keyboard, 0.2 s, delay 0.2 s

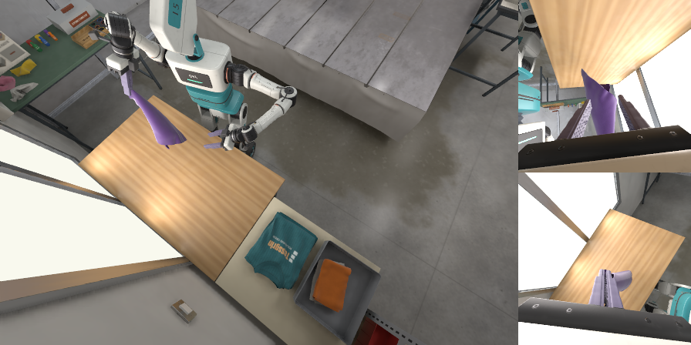R -581 655 623, -41 88 -23, 15 31 94, 3. L -294 916 526, -88 46 14, -19 -6 -98, 64. Base. Camera 1241, -3 94 35, 100 3 0

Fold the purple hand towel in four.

R> x1
